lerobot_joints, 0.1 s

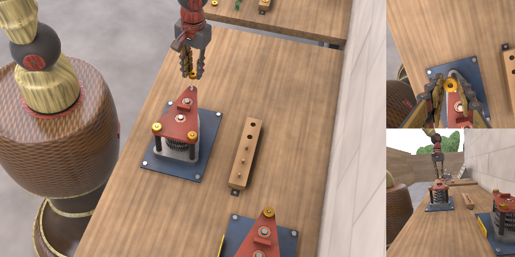R joints -5 -6 32 113 1 40 -53, 447 40 1032, 1 1 -100, 84 -55 0, 26. Torso joints 261. Camera 385 -898 2018, 4 59 -80, 100 -6 0
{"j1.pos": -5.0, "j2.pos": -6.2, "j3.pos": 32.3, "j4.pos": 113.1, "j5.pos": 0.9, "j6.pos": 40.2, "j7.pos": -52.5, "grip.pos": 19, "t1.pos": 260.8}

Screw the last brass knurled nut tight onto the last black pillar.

{"j1.pos": -2.3, "j2.pos": -6.7, "j3.pos": 32.7, "j4.pos": 113.9, "j5.pos": 0.2, "j6.pos": 39.7, "j7.pos": -65.2, "grip.pos": 13, "t1.pos": 260.8}
